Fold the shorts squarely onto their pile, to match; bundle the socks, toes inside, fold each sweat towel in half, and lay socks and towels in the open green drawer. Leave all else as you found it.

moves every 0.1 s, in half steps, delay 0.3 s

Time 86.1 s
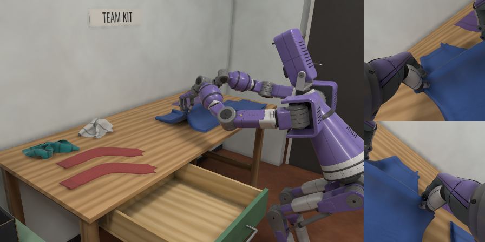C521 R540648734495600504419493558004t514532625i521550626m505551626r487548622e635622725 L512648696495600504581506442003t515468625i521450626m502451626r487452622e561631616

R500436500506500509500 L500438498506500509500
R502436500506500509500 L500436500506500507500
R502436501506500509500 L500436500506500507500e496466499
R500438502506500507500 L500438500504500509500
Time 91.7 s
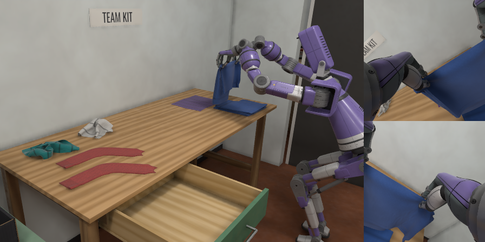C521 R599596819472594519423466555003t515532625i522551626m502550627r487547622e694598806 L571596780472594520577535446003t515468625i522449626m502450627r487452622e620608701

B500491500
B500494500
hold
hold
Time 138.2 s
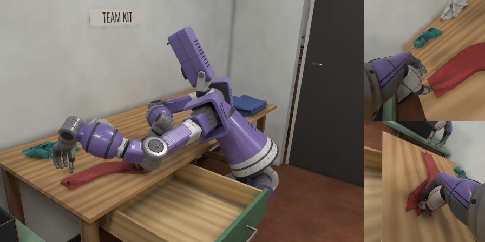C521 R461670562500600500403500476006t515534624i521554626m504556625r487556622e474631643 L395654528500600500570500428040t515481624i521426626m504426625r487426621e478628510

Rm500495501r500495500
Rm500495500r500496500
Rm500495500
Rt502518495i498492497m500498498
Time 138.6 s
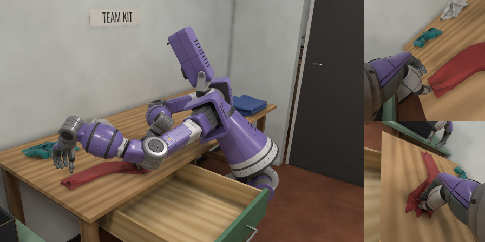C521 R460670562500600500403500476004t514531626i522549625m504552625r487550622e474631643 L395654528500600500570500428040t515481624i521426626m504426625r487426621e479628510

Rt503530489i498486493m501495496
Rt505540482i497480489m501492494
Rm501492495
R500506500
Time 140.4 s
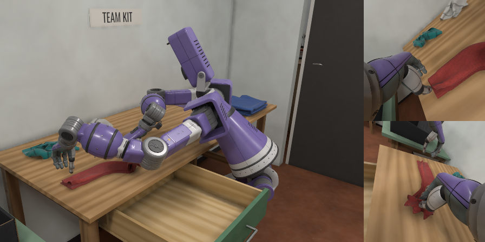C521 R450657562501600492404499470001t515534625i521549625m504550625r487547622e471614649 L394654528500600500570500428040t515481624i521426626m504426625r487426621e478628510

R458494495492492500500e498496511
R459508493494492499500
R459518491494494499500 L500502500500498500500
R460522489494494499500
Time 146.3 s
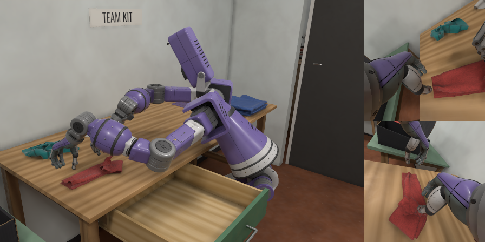C521 R422652566500599485406495465031t515524624i521570625m504570625r488570622e470610654 L395651528500600500595500470040t515481624i521426626m504426625r487426621e486626504

R509470566510496500500e505454556 L499504502500470500500e498502500
R510472570510496500500e505464558 L499504502500472500500
R509472568508496500500e509474557 L499500502500474500500
R510480570508496498500e509482555 L500510502500476498500
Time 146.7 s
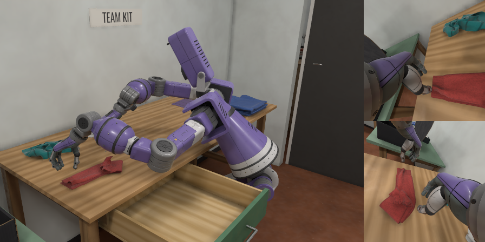C521 R424645580500600493408497462031t515524624i521570625m504570625r488570622e471603665 L395652528500600500600500494040t515481624i521426626m504426625r487426621e487627503

R509480564508498498500 L499508502500480500500
R507486548506498499500 L500506502500484500500
R505492530 L500504500500490500500
hold
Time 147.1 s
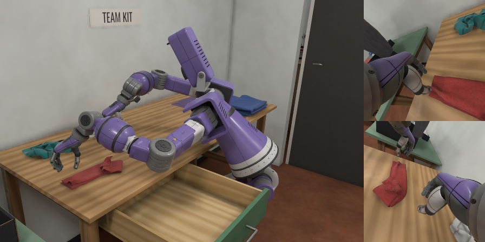C521 R426640594500600498409499459031t515524624i521570625m504570625r488570622e473598676 L395653529500600500599500512040t515481624i521426626m504426625r487426621e486627504

R500498502
hold
R500500500
R502498510500502500500 L500502500500496500500t500497500i500502500m500501500r500502500
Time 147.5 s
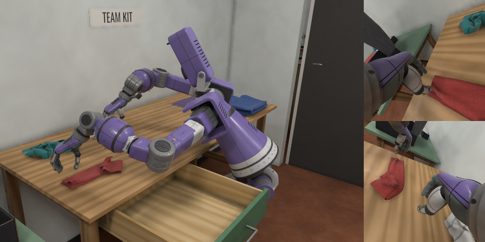C521 R427639598500600500409500459031t515524624i521570625m504570625r488570622e473598680 L395654529500600500599500516040t515481624i521426626m504426625r487426621e485627504

R504496528500506500500 L500504500498490500500t500492499i500505499m500502500
R510490551500514502500 L499508502498480500500t500497500i500502500m500501500
R515486573500520500500e521484557 L499512502500472500500t500501500m500501500
R519484584500522500500e527482564 L499514502500468500500i500498500
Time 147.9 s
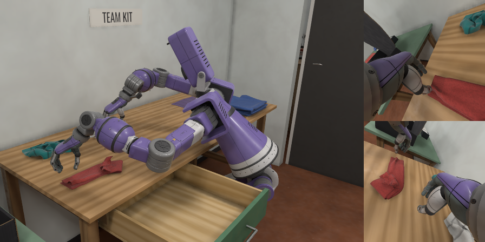C521 R427638600500600500408500460031t515524624i521570625m504570625r488570622e474597682 L395654529500600500598500519035t515478624i521428625m504427625r487427621e485627504

R521484590500524500500e532484568 L498516500500466500500t500502500i500499500
R518484588500524500500 L499516502500466500500
R518484588501524498500 L498514500500466500500
R518484588501524498500 L496514501500466500500
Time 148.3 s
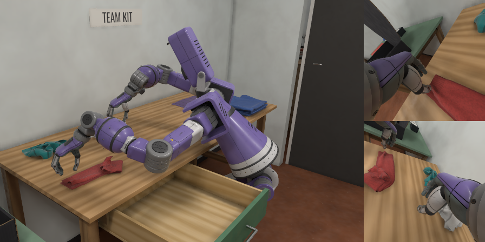C521 R431635617499600500403499475031t515524624i521570625m504570625r488570622e479594695 L394657529500600500591500541035t515478624i521428625m504428625r487428621e482629507

R518484588502522500500 L498514500500466498500
R518484586500522500500e544492556 L499516502498466499500
R520484588500524500500e548492555 L499516502498466500500
R518486578502522500500e540494542 L498512500500470500500
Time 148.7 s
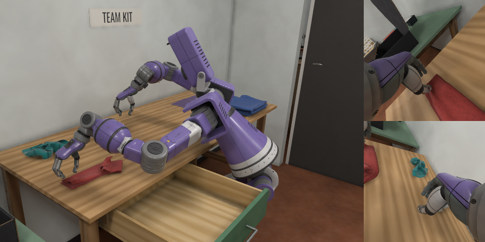C521 R435631638499600500400499494031t515524624i521570625m504570625r488570622e487594708 L394660529500600500576500564036t515479624i521428626m504428625r487428621e478632510

R514490560501516498500e532498532 L498510500500476500500
R507492539500510498500 L498506500500484500500
R502496518500504500500 L500504500
hold
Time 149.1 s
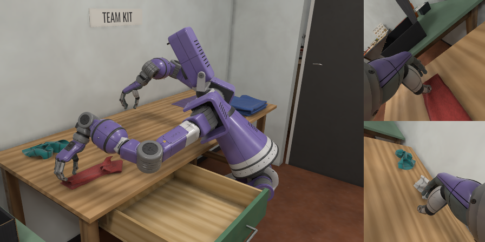C521 R438629652500600500400500507031t515524624i521570625m504570625r488570622e496592717 L393662529500600500563500578036t515479624i521428626m504428625r487428621e474634515

hold
hold
L500506500
L500518498
L500528498
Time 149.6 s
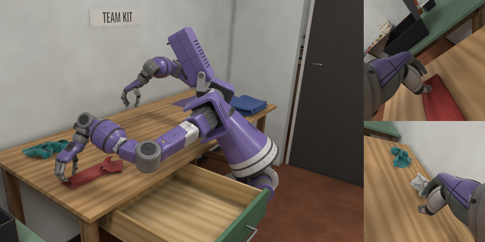C521 R439628654500600500400500509031t515524624i521570625m504570625r488570622e497593719 L393663529500600500561500579036t515479624i521428626m504428625r487428621e474634515

L500532500
L500526500
L500516500
L500508500
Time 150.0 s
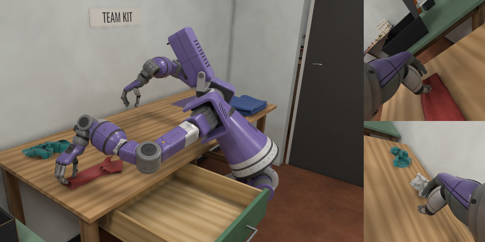C521 R439628654500600500400500509031t515524624i521570625m504570625r488570622e497593719 L393667529500600500561500579036t515479624i521428626m504428625r487428621e475636515

L500508500
L500510500
hold
hold
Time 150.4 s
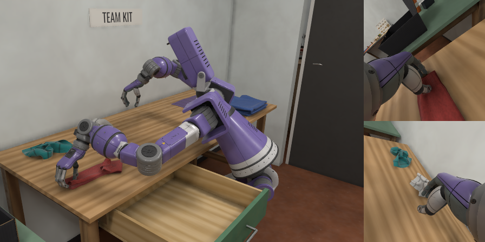C521 R439628654500600500400500509031t515524624i521570625m504570625r488570622e497593719 L393670529500600500561500579036t515479624i521428626m504428625r487428621e475637515

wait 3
Lt501500501
hold
hold
Lt501495500i500506500m500505500r500504500
L503508503t501494500
L505508505i500506500m500505500r500504500
L505510505t500494500i500506500m500505500r500504500
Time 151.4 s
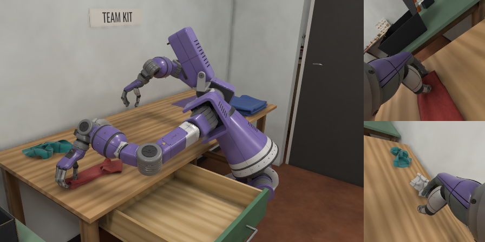C521 R439628654500600500400500509031t515524624i521570625m504570625r488570622e497593719 L393670529500600500561500579032t515478625i521431626m504430625r487430621e475637515

L505508505t500494500i500506500m500505500r500504500
L505508505i500506500m500505500r500504500
L503510505t500494500i500507500m500505500r500504500
L505510505t500494500i500506500m500505500r500504500
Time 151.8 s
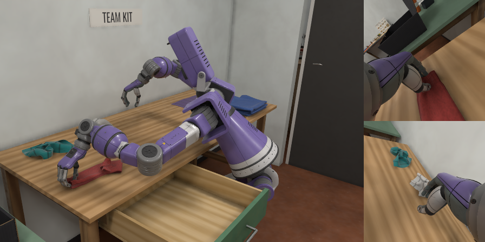C521 R439628654500600500400500509031t515524624i521570625m504570625r488570622e497593719 L395670531500600500561500579019t515471625i521438626m504437625r487435621e475637515

L505508505t501494500i500507500m500505500r500504500
L505508503t501494500i500507500m500505500r500504500
L505510503t500494500i500508499m500505500r500504500
L505510505t500493500i500508498m500506500r500505500
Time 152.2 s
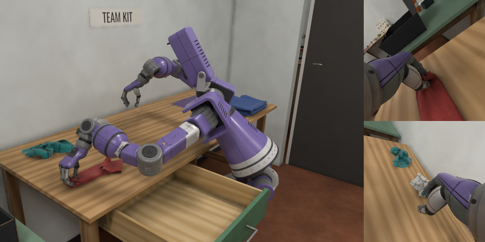C521 R439628654500600500400500509031t515524624i521570625m504570625r488570622e497593719 L395670532500600500561500579006t515465625i521445626m504443625r487440621e475637515

Lt500498499m500506500r500505500
L503510503i499504499m500507499r500505500
Lt501490497i499507498m501503498r500506500
L500508502t502477492i498513495m501505496r500507500
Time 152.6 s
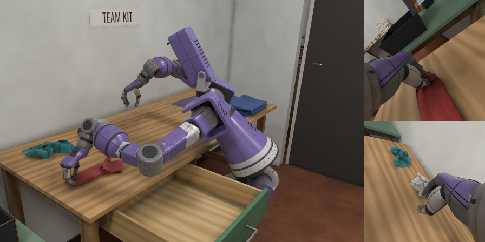C521 R439628654500600500400500509031t515524624i521570625m504570625r488570622e497593719 L396670532499600500561500579000t515463626i522448626m503447626r487445621e476637515

Lt504466485i497520491m501508495
L500508500t505463481i497523489m501510494
hold
hold
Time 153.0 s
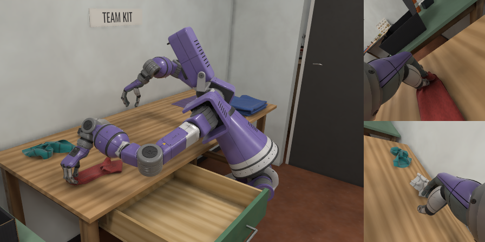C521 R439628654500600500400500509031t515524624i521570625m504570625r488570622e497593719 L396670533500600500561500579000t515462625i522448626m504450625r487453622e475637515

hold
Lt505464482
L500498502
L503492505501504498500
L509482510501506498500
L514468515501508498500
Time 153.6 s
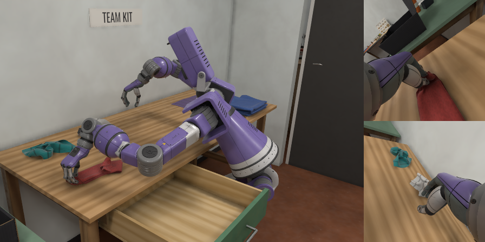C521 R439628654500600500400500509031t515524624i521570625m504570625r488570622e497593719 L396670533500600500561500579000t515461625i521448626m504450625r487453622e475637515

L517458521503508497500
L518458523503508497500
L518460525503510495500
L520462524503512495500
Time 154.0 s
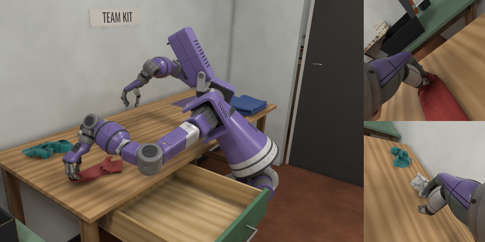C521 R439628654500600500400500509031t515524624i521570625m504570625r488570622e497593719 L399663537502600502565497576000t515461625i521448626m504450625r487453622e475636514

L520464526503512497500
L523466528503514497500
L525468529503514497500e499482496
L525468529503512497500e499472494
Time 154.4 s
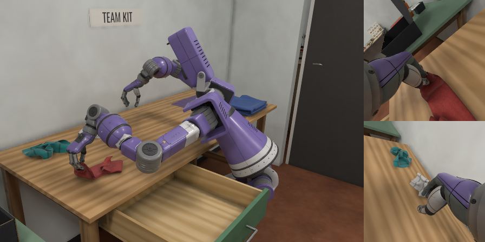C521 R439628654500600500400500509031t515524624i521570625m504570625r488570622e497593719 L403656541504600503571495570000t515461625i521448626m504450625r487453622e475633514

L527472529503512495500e502474491
L530474532503514495500e501474494
L532482532503516497500e506476490
L534490531503516495500e509478488
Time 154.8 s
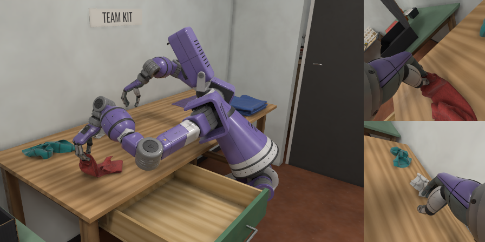C521 R439628654500600500400500509031t515524624i521570625m504570625r488570622e497593719 L409649548507600505578491562000t515461625i521448626m504450625r487453622e475629513

L536500531503516495500e510484490
L537510528504516493500
L539518528504516493500
L536522524504514493500
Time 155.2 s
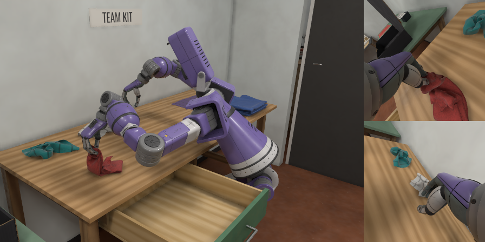C521 R439628654500600500400500509031t515524624i521570625m504570625r488570622e497592719 L416647554510599506583489554000t515461625i521448626m504450625r487453622e476624511

L534526521504514493500
L533530519503512493500
L532534515503510495500
L528540514503508495500
